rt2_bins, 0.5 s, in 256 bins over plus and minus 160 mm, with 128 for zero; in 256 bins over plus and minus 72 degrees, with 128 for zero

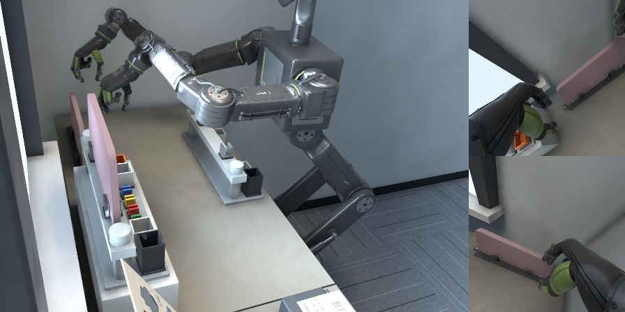R 653 -266 228, -2 25 -97, 100 5 0, 36, tips 15 21 124, 23 72 126, 6 72 125, -10 40 66, -22 39 60. L 588 -8 242, 0 2 -100, -100 -4 0, 36, tips 15 -21 125, 23 -72 126, 6 -72 125, -10 -41 66, -22 -39 60. Base. Camera 662 1251 879, -30 -79 -53, -95 29 10

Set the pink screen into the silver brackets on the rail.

0 127 131 130 128 128 128 160 128 128 128 128 128 128 128 128 128 128 128 128 128 128 128 127 131 129 128 128 128 160 128 128 128 128 128 128 128 128 128 128 128 128 128 128 128 137 108 127
